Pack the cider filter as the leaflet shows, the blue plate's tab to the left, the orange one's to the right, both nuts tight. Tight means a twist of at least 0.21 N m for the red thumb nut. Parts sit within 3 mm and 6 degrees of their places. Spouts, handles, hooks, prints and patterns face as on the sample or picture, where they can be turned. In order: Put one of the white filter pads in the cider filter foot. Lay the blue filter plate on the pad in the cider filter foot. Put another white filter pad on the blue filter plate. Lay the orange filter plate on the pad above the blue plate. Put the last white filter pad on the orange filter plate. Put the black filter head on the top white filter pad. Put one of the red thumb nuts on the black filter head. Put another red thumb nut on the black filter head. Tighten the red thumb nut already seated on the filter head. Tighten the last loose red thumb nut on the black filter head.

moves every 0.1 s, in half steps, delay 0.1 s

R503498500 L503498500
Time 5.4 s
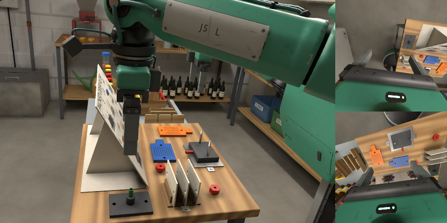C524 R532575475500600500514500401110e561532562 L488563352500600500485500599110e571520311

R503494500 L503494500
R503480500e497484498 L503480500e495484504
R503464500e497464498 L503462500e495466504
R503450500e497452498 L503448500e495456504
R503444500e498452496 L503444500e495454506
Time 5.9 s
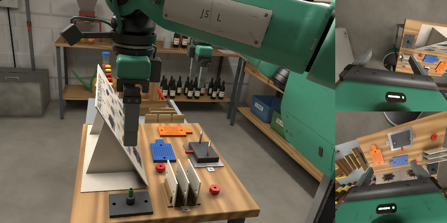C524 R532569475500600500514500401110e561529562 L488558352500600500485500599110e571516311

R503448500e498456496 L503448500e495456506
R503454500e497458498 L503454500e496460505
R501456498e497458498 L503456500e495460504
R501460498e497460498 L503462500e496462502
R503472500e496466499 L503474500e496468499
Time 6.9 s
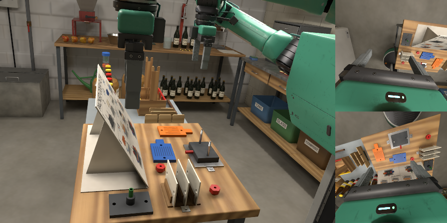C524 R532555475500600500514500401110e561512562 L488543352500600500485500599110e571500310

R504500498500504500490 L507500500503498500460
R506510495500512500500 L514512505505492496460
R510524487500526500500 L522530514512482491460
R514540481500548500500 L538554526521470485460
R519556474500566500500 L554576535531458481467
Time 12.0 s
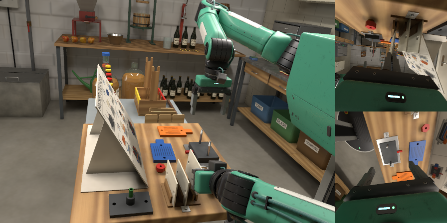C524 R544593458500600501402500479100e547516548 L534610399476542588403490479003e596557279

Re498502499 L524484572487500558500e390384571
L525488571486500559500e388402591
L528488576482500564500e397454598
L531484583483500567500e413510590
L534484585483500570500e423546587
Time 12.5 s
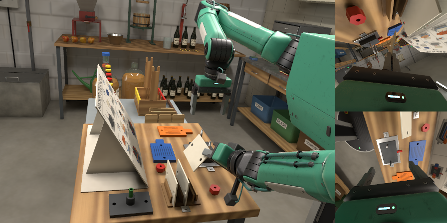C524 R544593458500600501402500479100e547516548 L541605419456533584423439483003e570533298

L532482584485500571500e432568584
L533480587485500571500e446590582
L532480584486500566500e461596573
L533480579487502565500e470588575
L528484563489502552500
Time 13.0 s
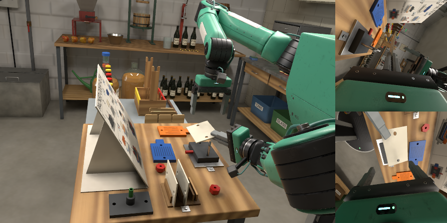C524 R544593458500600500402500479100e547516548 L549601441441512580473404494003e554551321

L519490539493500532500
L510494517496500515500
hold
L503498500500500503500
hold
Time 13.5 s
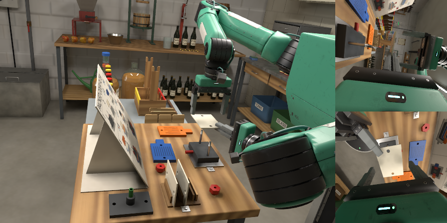C524 R544593459500600500402500479100e547516548 L553599451439500580500400500003e550559332

hold
hold
hold
R502498497 L502498497
hold
hold
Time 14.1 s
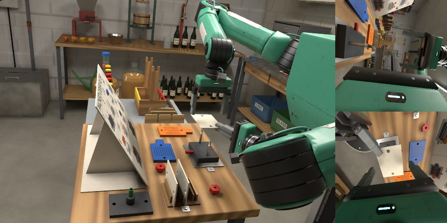C524 R544593458500600500402500479100e547516548 L553599451439500579500400500003e550560332

hold
R503504500
R503512500499500502500
R504522501
R503530502499500502500
R503530502499500502500
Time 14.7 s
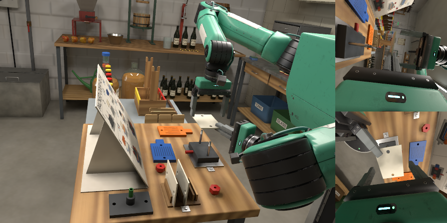C524 R544596458499600500402499479100e546517548 L553599450439500579500400500003e550560332

R503526502
R503514500499500502500
R501504498
hold
hold
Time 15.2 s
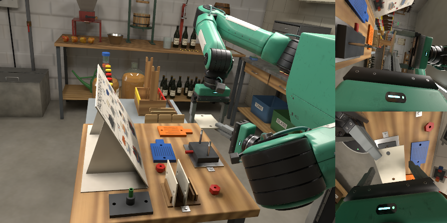C524 R544601459498600499402498479100e546521548 L553599451439500579500400500003e550560332

R503498500500500500475
hold
hold
hold
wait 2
L501498498500500500519
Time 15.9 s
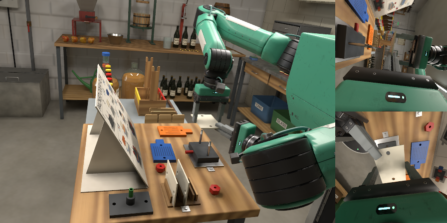C524 R544601459499600499402498479079e546521549 L553599451439500579500400500003e550560332

hold
hold
hold
L508500493e506506489
R503500500 L515500484e517522470
R504508498 L525500466500500497500e529528447
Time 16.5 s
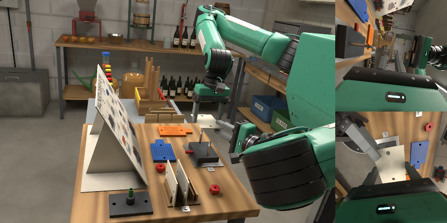C524 R544601459499600499402498478079e546521549 L553599450439500579500400500022e550560331

R507518498 L533498442502500494500e548530419
R510528497501502498500 L520502420507500478500e565508386
R512538497e488514486 L484504401511500451500e580462368
R511538498501500498500 L454506391515500429500e592422362
R507530500 L441504389518500421500e604410373
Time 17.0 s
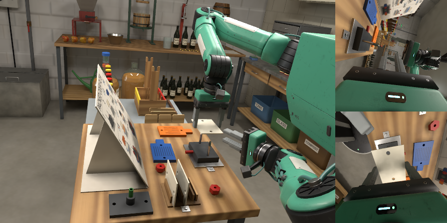C524 R545607459499600499402499479079e544523547 L555600434440508580482402496022e564562308

R504522501 L437506391519500417500e612422389
R503514500 L435508390519500417500e610442412
L439512390520500415500
L445522397519500417500
L450534403517500420500e564548470
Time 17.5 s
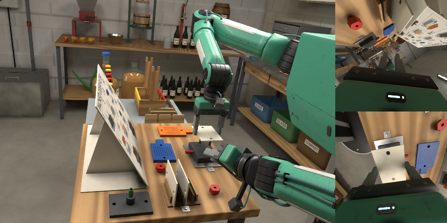C524 R546613459500600499402500479079e542526546 L539603406457534584421441483022e591546280

L456544415515500426500e538566489
L467542433511500441500e517560500
R502500501 L479526457510500460500e508544503
L493512480505500479500e502528504
hold
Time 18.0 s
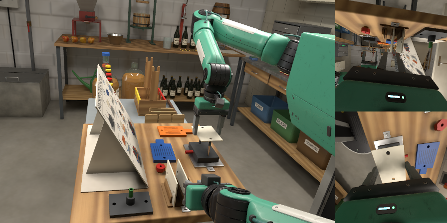C524 R546613459500600500402500479079e542526546 L527612385480542588402497479022e602559276

L502498501
hold
hold
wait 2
R500498503 L502498504
hold
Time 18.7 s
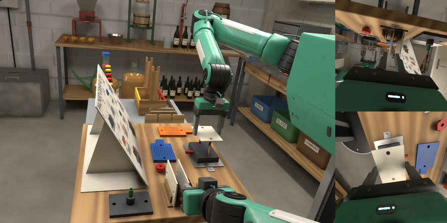C524 R546613459500600500402500479079e542526546 L527613384481542589402500479022e602560276

L502500504
hold
hold
R502506501
R502512501502500501500
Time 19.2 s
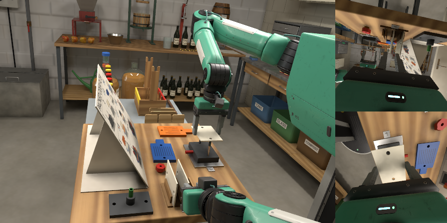C524 R546613459500600500402500479079e543526546 L527613385481542589402500479022e602560277

R503518502
R504522501
R502524501
R502520501
R502514501
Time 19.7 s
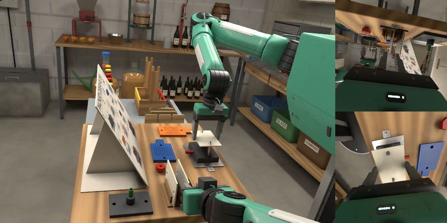C524 R546619459499600500402500479079e541529545 L527613385481542589402500479022e602560276

hold
hold
hold
R502508501
R502518501
R502530501
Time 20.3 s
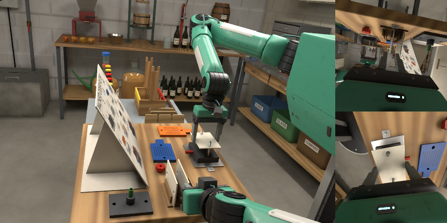C524 R546620459499600500402499479079e541530545 L527613385481542589402500479022e602560276

R502534501
R502530501
R502522501e494510488
R502512501
R503502500500500500521
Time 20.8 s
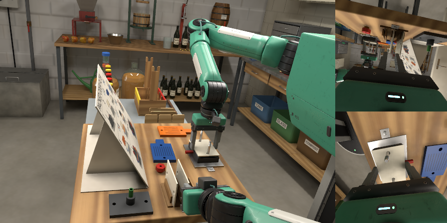C524 R546628459499600501402500479079e539535543 L527613385481542589402500479022e602560276

hold
R502500501
hold
R502496501
R502484501
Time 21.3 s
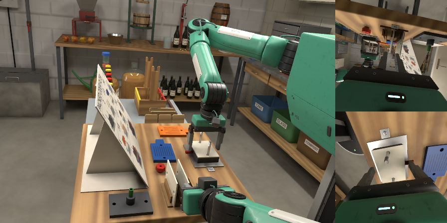C524 R546629459500600501402500479100e539535543 L527613385481542589402500479022e602560277

R502468501
R502442501500504500500
R497426500500512500500
R487432500500536500500e513462510
R478450499500560500500e508472506
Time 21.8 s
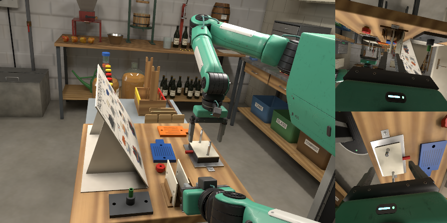C524 R546618459499600500402500483100e541529545 L527613385481542589402500479022e602560277

R468466499500580500500e504484501
R464476498500588500500e501494498
R462482497500592500500e500496497 L502498501
R464490498500592500500e498498496
R464502498499594502500e496502495
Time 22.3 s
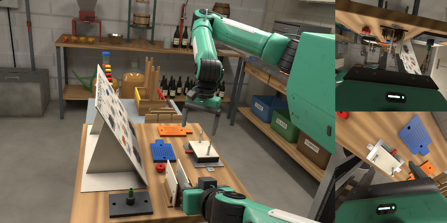C524 R537609459500600501413500550100e543525546 L527613385481542589402500479022e602560277

R464512498499594502500
R464518498500592500500
R464522498500594500500
R466524499502592501500e488512483
R466524499502592501500e488512483
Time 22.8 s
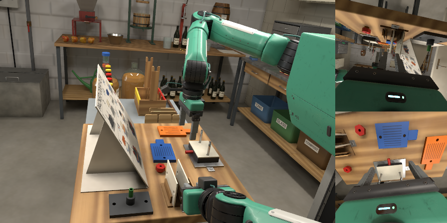C524 R527613458500600500481500598100e541527544 L527613385481542589402500479022e602560276

R465522497499592502500e489512484
R464524498499592502500e492516491
R463522500499592502500e491516488
R466522499500594500500e489518484
R465522497500594500500e490516487
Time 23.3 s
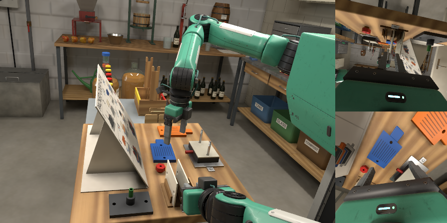C524 R517619458500600500560500580100e539531541 L527613385481542589402500479022e602560276

R467524498499588502500e489516482
R473526500499574502500
R480526500500556500500
R490524500500530500500
R497522500
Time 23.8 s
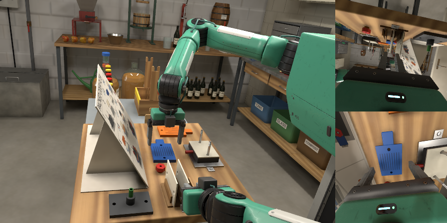C524 R509626457500600500598500520100e537535538 L527613385481542589402500479022e602560276

R502516501
R503508500
hold
hold
hold
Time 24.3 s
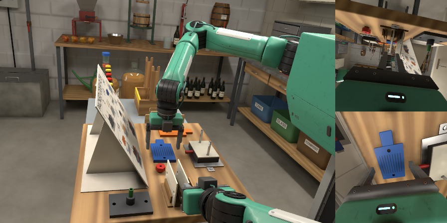C524 R509630457500600500599500516100e536537537 L527613385481542589402500479022e602560276

R503504502 L500502507
R503510502 L498506516
R502518504500502500500 L496514529
R502522504 L495518541501500498500
R503520502 L495518541
R502514501499500502460 L495514531
